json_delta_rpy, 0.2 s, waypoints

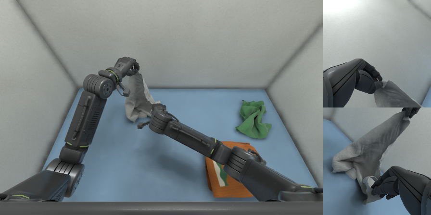R 503 27 899, 17 1 -98, 98 9 17, 0, tips 11 34 106, 18 44 106, 2 42 106, -11 38 102, -23 40 91. L 612 110 1091, 58 -28 -77, -69 32 -64, 0, tips 13 -35 103, 18 -47 105, 4 -47 104, -11 -42 102, -23 -44 92. Base. Head 0 54. Camera 127 0 1498, 58 0 -82, 0 -100 0

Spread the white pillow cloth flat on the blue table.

{"right": {"position": {"x": 13.5, "y": 2.1, "z": 1.0}, "rotation": {"roll": 0.0, "pitch": -0.1, "yaw": 0.0}, "thumb": {"thumb_x": 3.0, "thumb_y": 18.8, "thumb_z": -5.8}, "index": {"index_x": -1.1, "index_y": -11.1, "index_z": -4.0}, "middle": {"middle_x": 1.2, "middle_y": -6.4, "middle_z": -3.2}, "ring": {"ring_x": 0.1, "ring_y": 0.3, "ring_z": 0.4}, "little": {"little_x": 0.1, "little_y": 0.5, "little_z": 0.0}}, "left": {"position": {"x": 13.1, "y": 2.6, "z": 0.9}, "rotation": {"roll": -0.1, "pitch": -0.1, "yaw": 0.0}, "thumb": {"thumb_x": 1.2, "thumb_y": -9.9, "thumb_z": -4.1}, "index": {"index_x": -0.9, "index_y": 7.1, "index_z": -2.7}, "middle": {"middle_x": 0.1, "middle_y": 2.7, "middle_z": -1.4}, "ring": {"ring_x": 0.0, "ring_y": -0.4, "ring_z": 0.0}, "little": {"little_x": 0.1, "little_y": 0.0, "little_z": 0.0}}, "base": {"forward": -9.0, "left": -0.9, "turn_left": 0.0}}
